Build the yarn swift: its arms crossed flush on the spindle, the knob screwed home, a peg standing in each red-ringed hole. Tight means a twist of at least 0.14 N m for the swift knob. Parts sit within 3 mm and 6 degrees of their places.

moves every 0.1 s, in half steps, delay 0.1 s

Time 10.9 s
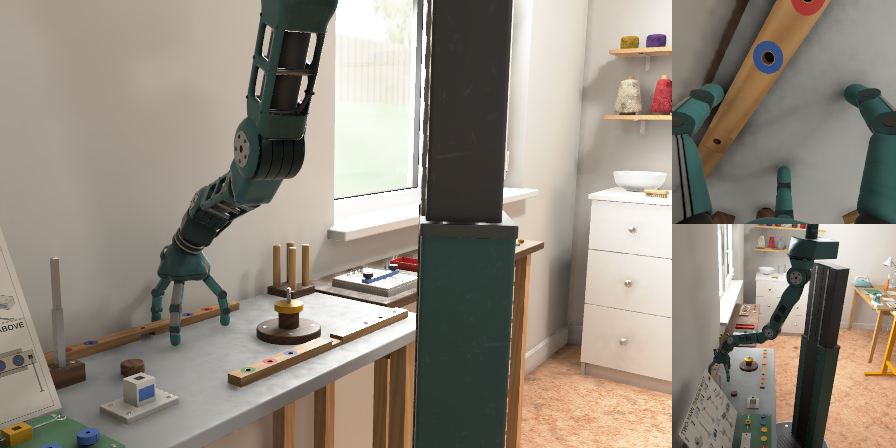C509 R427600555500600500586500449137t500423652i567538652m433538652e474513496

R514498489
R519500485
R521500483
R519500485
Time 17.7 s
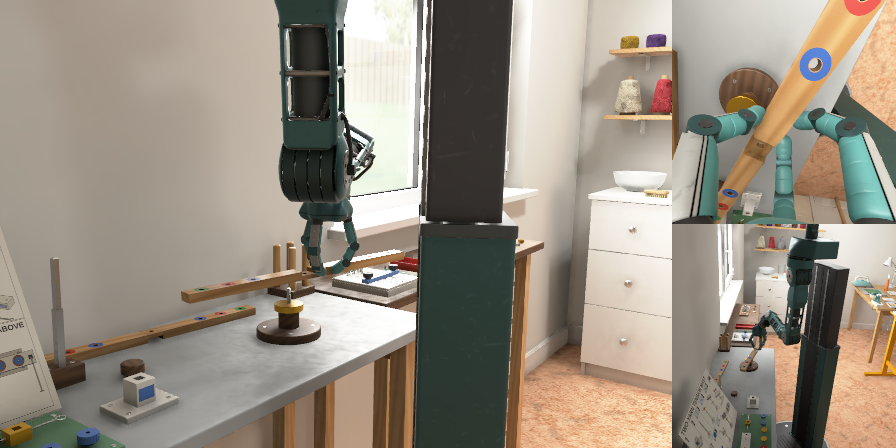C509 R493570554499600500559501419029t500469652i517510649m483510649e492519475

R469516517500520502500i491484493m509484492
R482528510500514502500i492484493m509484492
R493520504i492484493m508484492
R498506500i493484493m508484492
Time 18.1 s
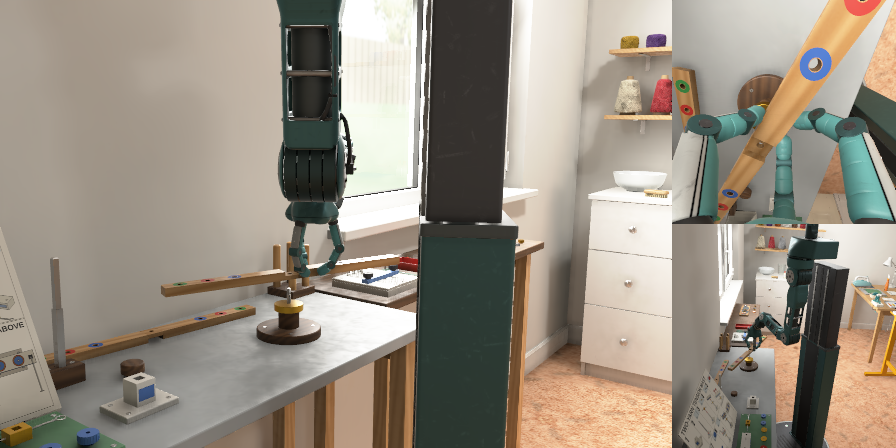C509 R487574558499600501548501412029t500469652i517510649m483510649e491519476

Ri493484493m507483492
Ri494484493m507483492
R500500500i494483494m506483493
R500508500501500504500i495483494m506483493
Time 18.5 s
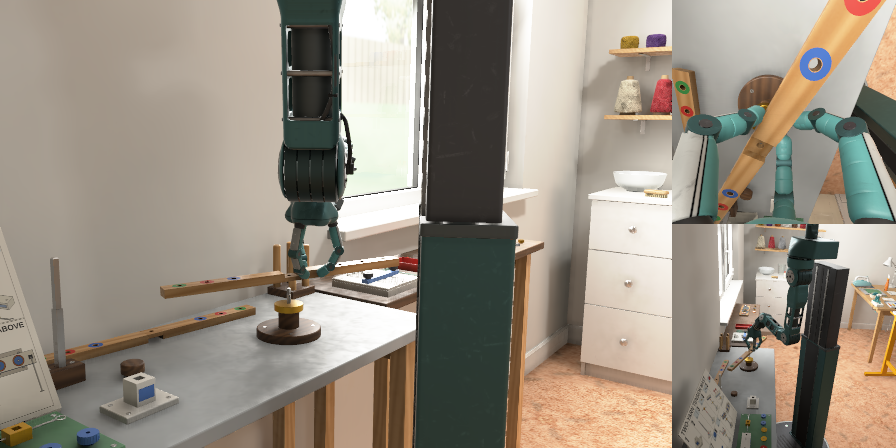C509 R487574558499600501548502412029t500469652i517510649m483510649e491519476

R500516500502500508500t500528486i495483494m506483493
R502518500502500510500i495483494m505483493
R502516500502500508500i495483494m505483493
R500514500501500506500i495483494m505483493
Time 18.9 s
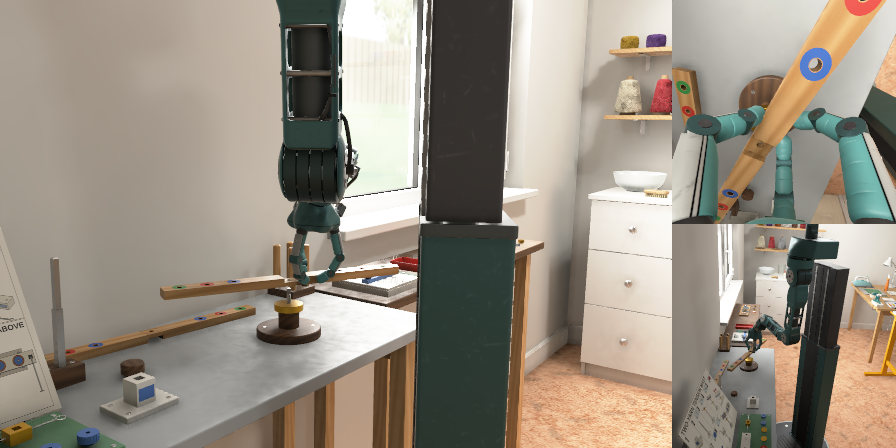C509 R487576558494600502548504412029t500469652i517510649m483510649e491519476

R500512500501500506500i495483494m505483493
R502512500i495483494m505483493
R502516500i495483494m505483493
R500518500i495483494m505483493
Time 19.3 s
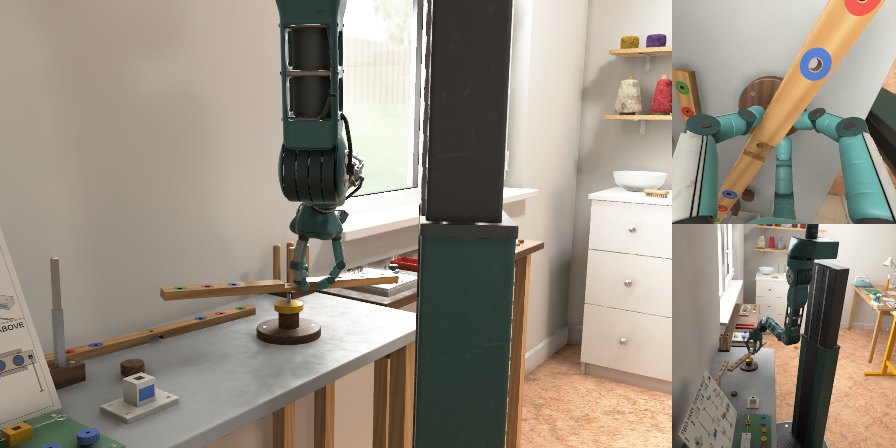C509 R487580558491600503547507412029t500469652i517510649m483510649e491519476

R500520500t500529486i495483494m505483494
R500518500497500497500i495483494m505483494
R498516500496500493500i495483494m505483494
R498512500496500491500i495483494m505483494
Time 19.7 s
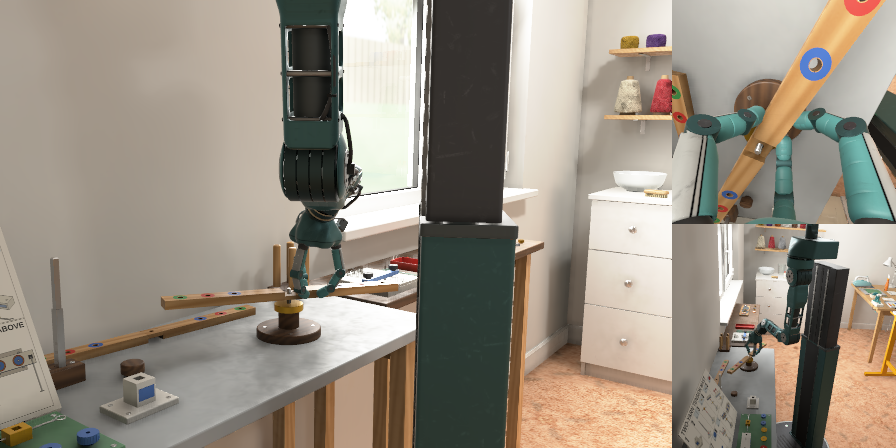C509 R487584558492600502547505412029t500469652i517510649m483510649e491519476

R498510500i495483494m505483494
R498504500500500498500i495483494m505483494
Ri496483494m505483494
Ri496483494m505483494
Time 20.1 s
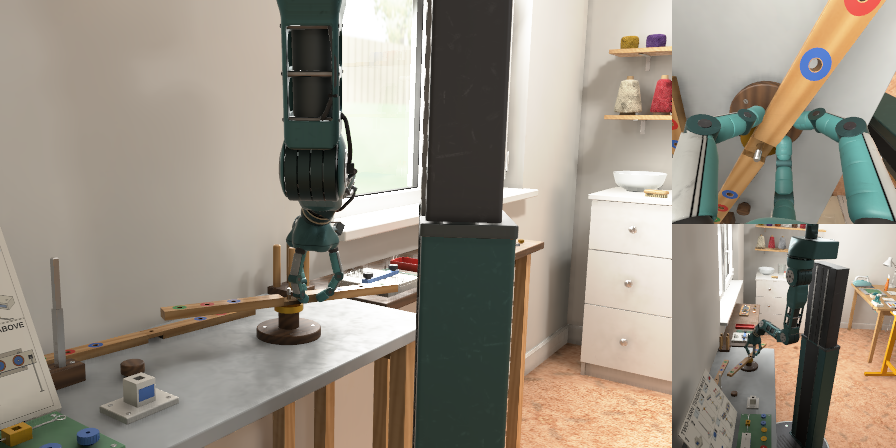C509 R487586558496600500548502412029t500469652i517510649m483510649e491519478

Ri496483494m505483494
R500500500t500522490i494491496m506491496
Rt500508498i499496499m501496499
Rt500499500i501500500m499500500
Rt500499500i501501500m499501500
R500500500498502498500t500499500i502501500m498501500
Rt500499500i502501500m498501500
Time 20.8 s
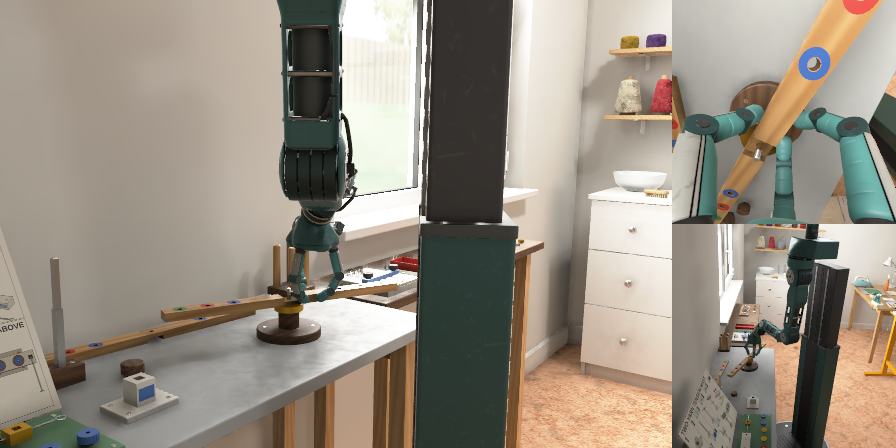C509 R487586558496600500548502412033t500466652i518510649m482510649e491519478

R500498500500500500500t500495500i508505501m492504501
R500488498t500488500i518510503m482510503
R498472498t500486500i519511503m478513502
R492446500t500492500m485509502
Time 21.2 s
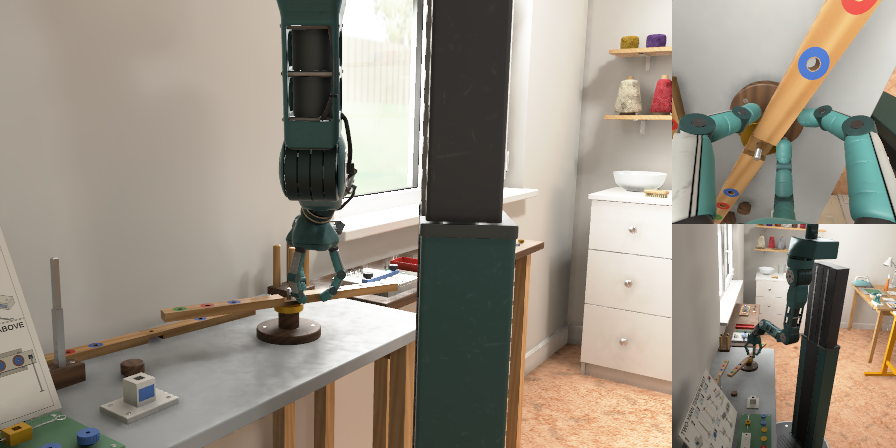C509 R487585558496600500547502412048t500461652i525515650m475515650e491519477

R482426500500498500500t500499500m493504501
R456424498500492498500
R430438497500488498500t500501500
R403464495500486498500
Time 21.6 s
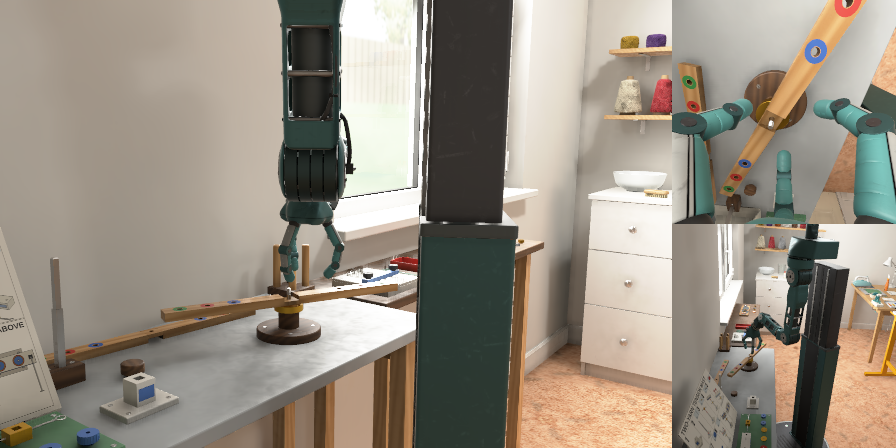C509 R482571558497600500549502413074t500454652i539522652m460523652e491519477

R384490495500484498500
R375524493500482500500
R374552494500482500500
R375576493500482500500
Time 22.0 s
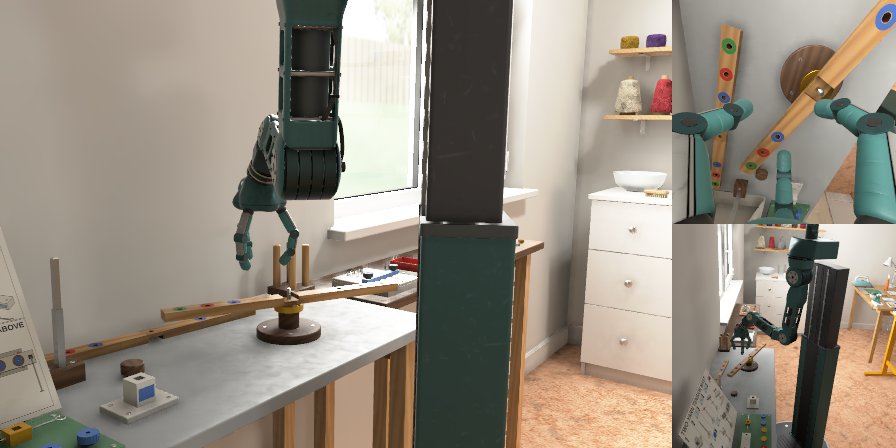C509 R459569557499600500559501419074t500454652i539522652m460523653e488518479

R377588493500480500500
R388592493500482500500
R403586495502486500500
R431566495502490502500
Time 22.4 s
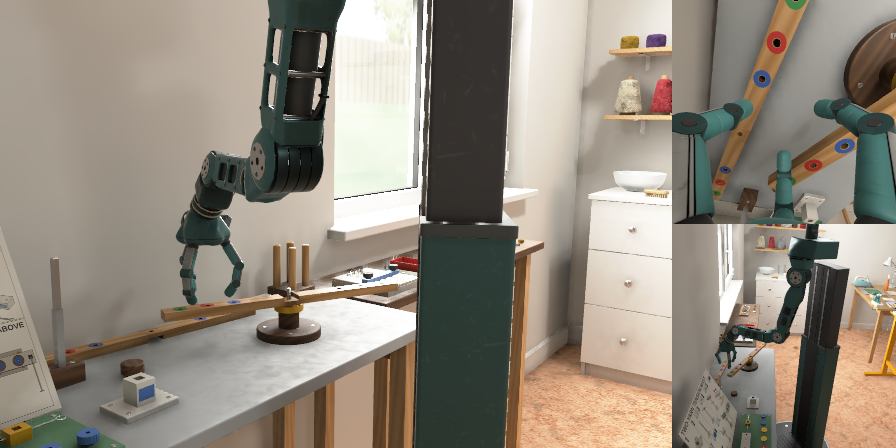C509 R434586555500600499570499428074t500454652i539522652m460523653e479516487

R458542497500494502500
R484520500
R496506501
hold
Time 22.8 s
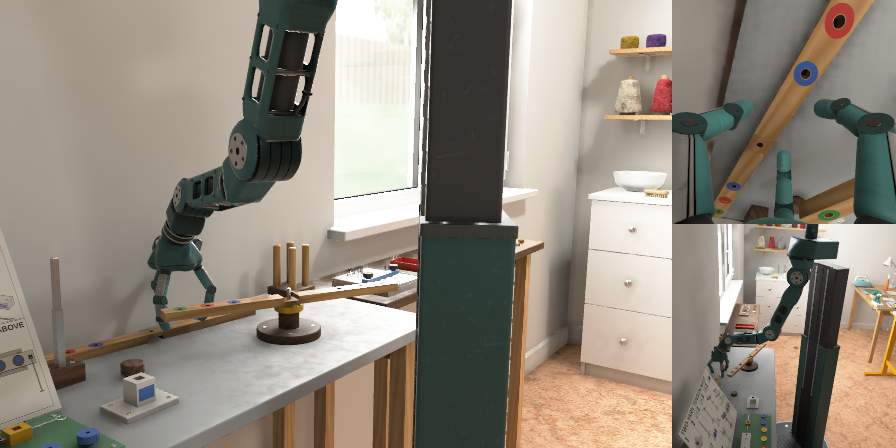C509 R423595555501600499573499432074t500454652i539522652m460523653e472514494

hold
R500514500t500505500i495497500m505497500
R500524500t500511500i491495500m510494500
R500526500t500512500i490494500m511494500
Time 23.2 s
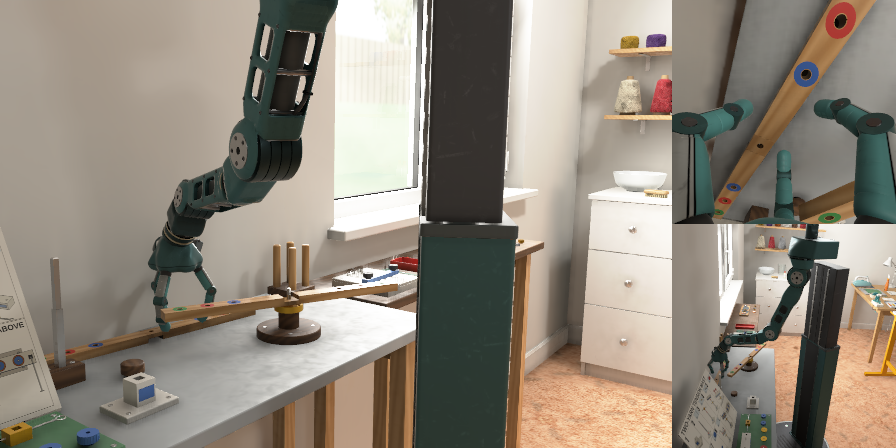C509 R423597555500600499573500432073t500455652i538522652m461523653e472513494

R500520502t500512500i490494500m511494500
R500514500t500511500i490494500m510494500
R500506500t500506498i493496498m508495497
Rt500514495i482490493m519489492
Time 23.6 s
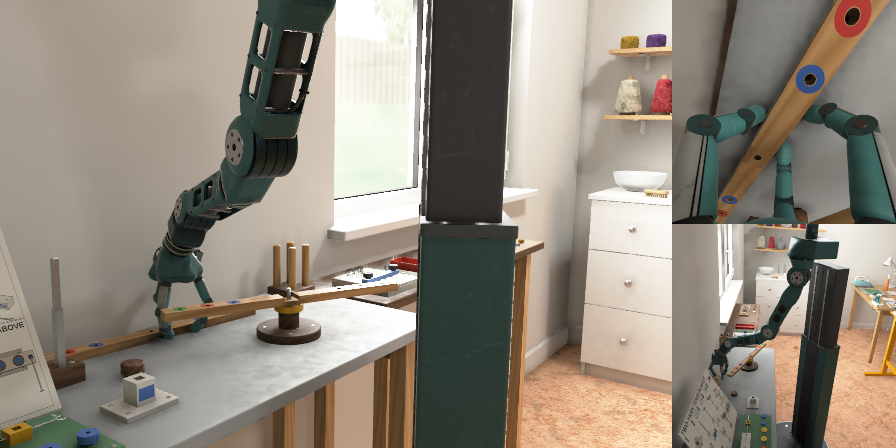C509 R423601555500600499573500432045t500470652i527515652m473516653e471512496

R500506500t500522490i474485485m527484485
Rt500525489i475485486m525485486
Rt500524490i479487488m521487488
Rt500525489i482488489m519488489
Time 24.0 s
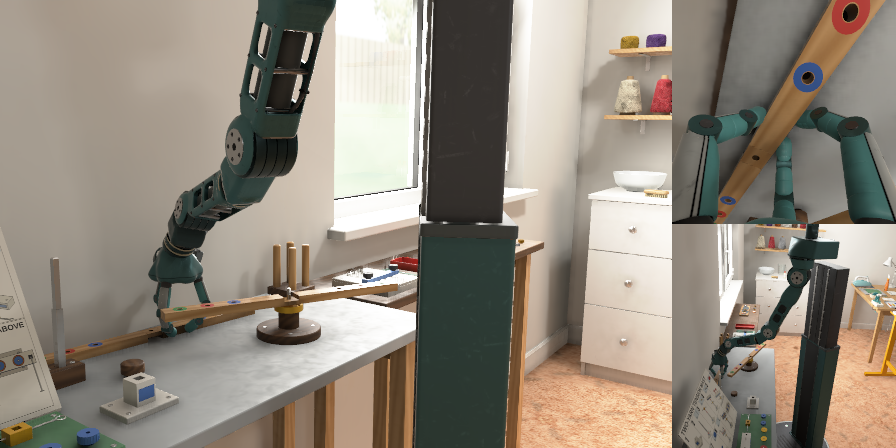C509 R423601555500600500573500432031t500470652i518510649m481511650e471512496

Ri484489490m517488489
Ri484488490m517488490
Ri484488490m517487490
Ri485487490m516487490
Ri485487490m516486490
Ri485486490m516486490
R500500500i486486490m515485490
R500496500i486485490m515485490
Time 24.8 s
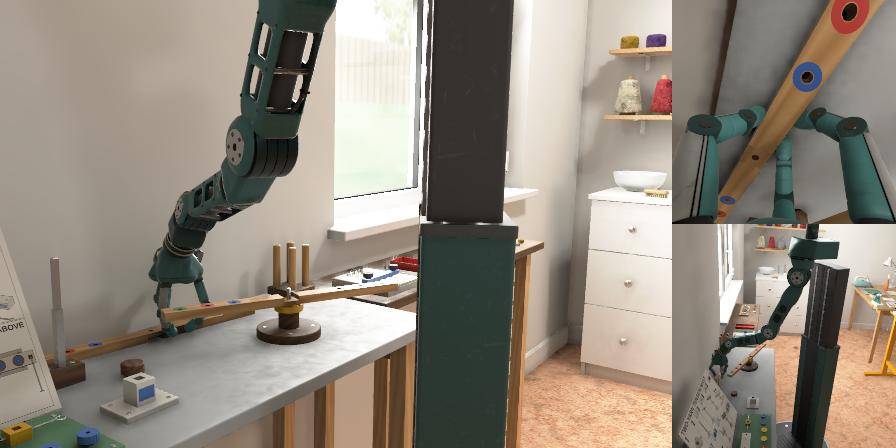C509 R423601555499600500573500432030t500470652i517510649m482510650e471513496

R500490502i487485490m514485489
R500484500t500526488i487484490m514484490
R500478500i487484490m513484490
R500470498i488484491m512484491
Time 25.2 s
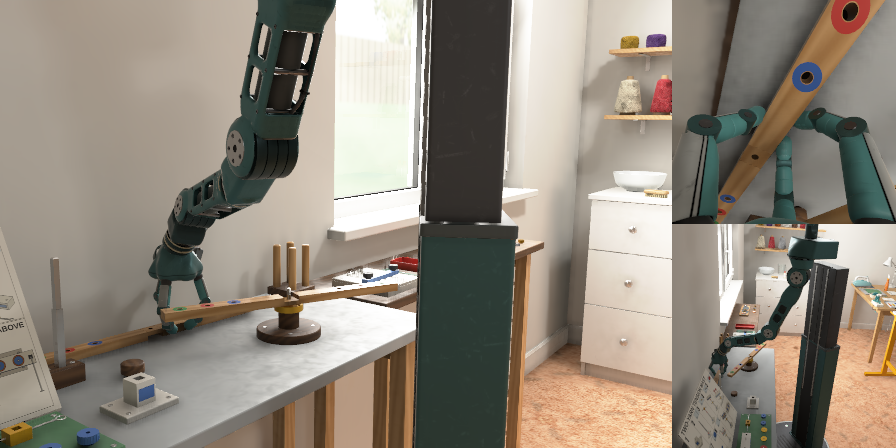C509 R423600555500600500573500432030t500469652i517510649m483510649e471513495

R500450500i489484492m511485491
R504430501i490484492m510485491
R518418506500500500500i491484492m510484492
R535412511i491484492m510484492
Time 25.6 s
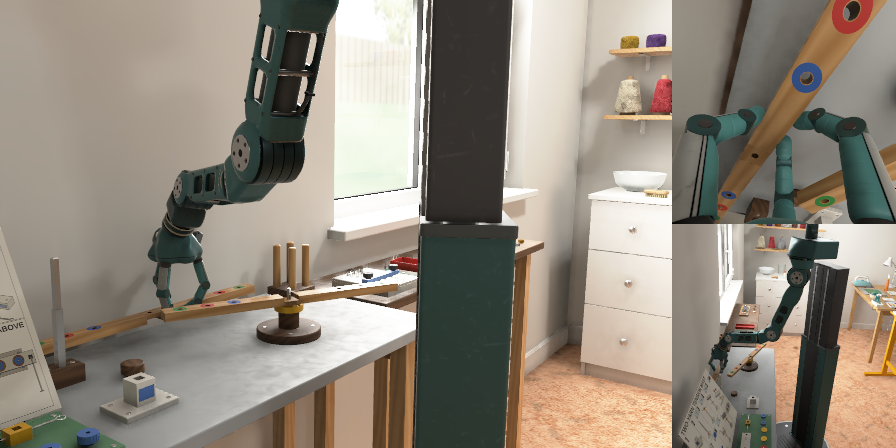C509 R423590555500600500573500432029t500469652i516509649m483510649e474515491

R564416518500498500500i491484492m509484492
R588426525500492500500t500527487i492483492m509484492
R605450530498478500500i492483492m508484492
R616472533498464500500i493483493m508484492
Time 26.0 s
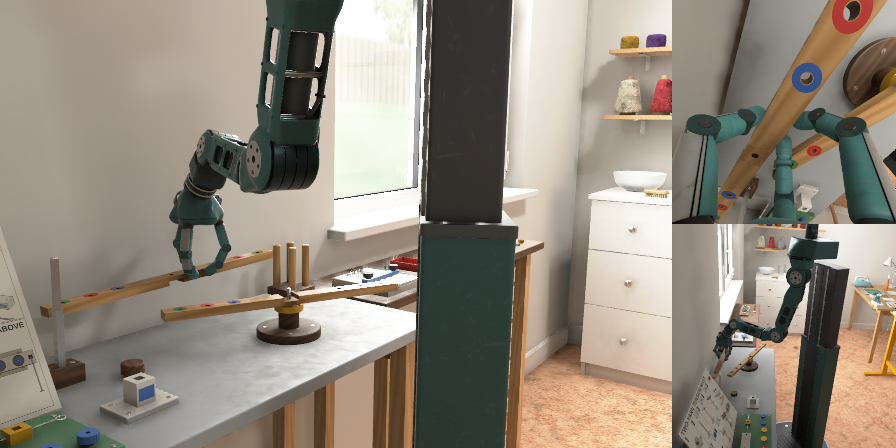C509 R433574558500600501574500432029t500469652i516510649m483510649e480516488

R619488535498448500500i493483493m507483492
R615496536500436500500i494483493m507483493
R599500531500428500500t500528487i494483493m506483493
R579498525500424502500i495482493m506483493
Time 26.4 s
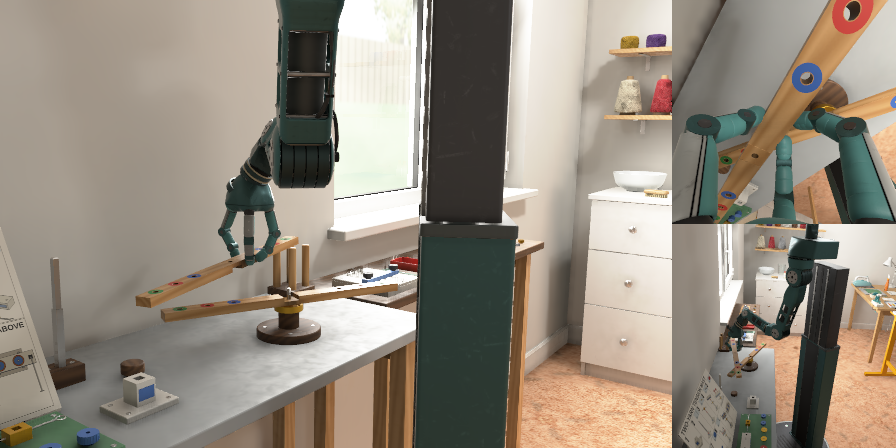C509 R460569565499600500593500463029t500469652i516510649m483510649e487516494

R553498515498422500500i495483494m505482493
R528500508498424500500i495483494m505482493
R511504504498432500500i495483494m505482493
R502510502498444500500i495483494m505482493
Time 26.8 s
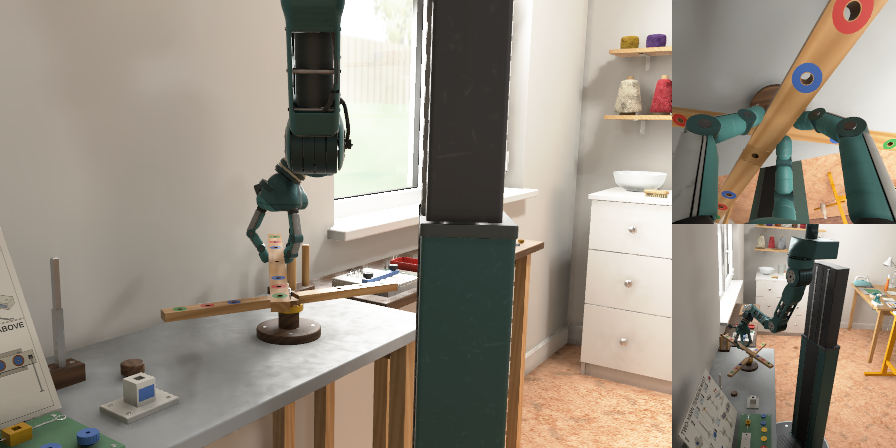C509 R472569569498600499598502518029t500469652i517510649m483510649e490511506

R500520500498460498500i495483494m505482493
R500526500500476498500i495483494m505482493
R500520498500488500500i495483494m505482493
Ri495483494m505482493
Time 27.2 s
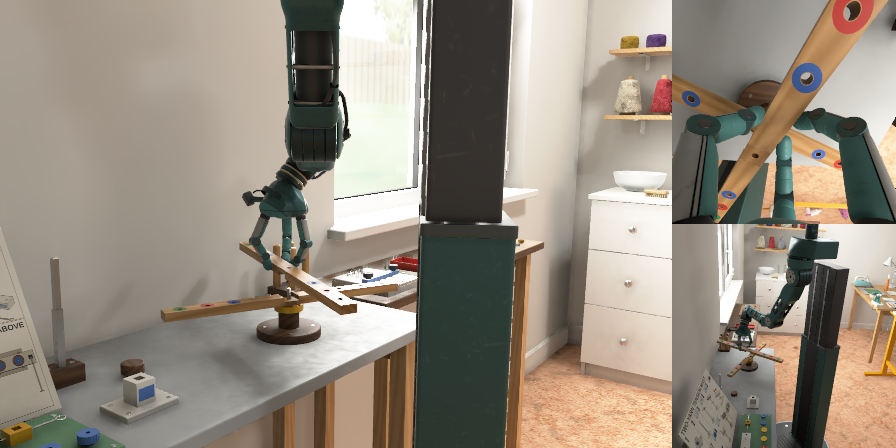C509 R473573569499600498588502547029t500469652i517510649m483510649e490507513

Ri495483494m505482493
Ri495483494m505482493
R500500500498502498500i495483494m505482493
R500510500496502499500t500528486i495483494m505482493
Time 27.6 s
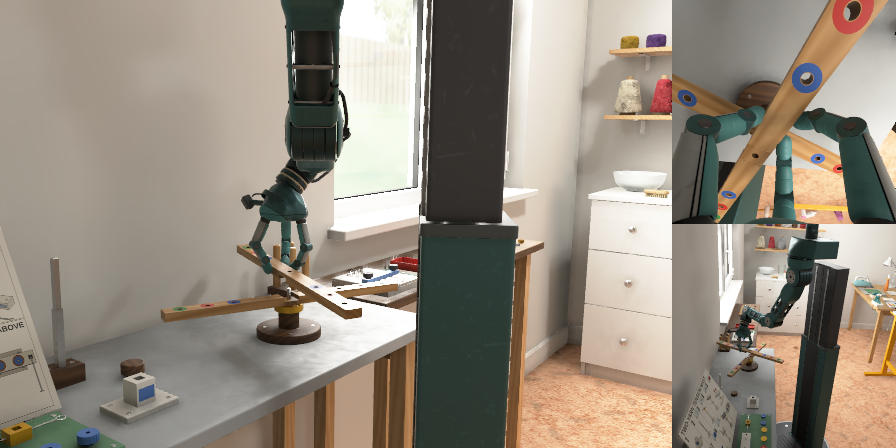C509 R473574569499600498587502549029t500469652i517510649m483510649e490507513

R498518500492500500500i495483494m505482493
R500522500492500500500i495483494m505482493
R500520502492500500500i495483494m505482493
R500520500i495483495m504483494
